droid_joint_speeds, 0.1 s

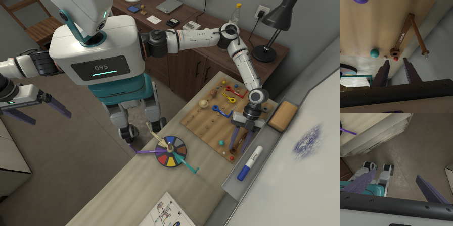R joints 128 61 -88 128 -53 105 -107, 283 -234 275, 0 0 -100, 0 -100 0, 128. L joints 83 89 -100 84 127 -44 -56, 505 511 59, 57 -35 -74, 51 86 0, 43. Torso joints 367. Base. Camera 636 200 785, -47 5 -88, 19 98 -5

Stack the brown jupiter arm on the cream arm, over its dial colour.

[0.00, 0.00, 0.00, 0.00, 0.00, 0.00, 0.00, 0.00, 0.00, -0.02, 0.00, -0.03, 0.01, -0.01, -0.01, 0.66, 0.000, 0.000, 0.000, 0.00]
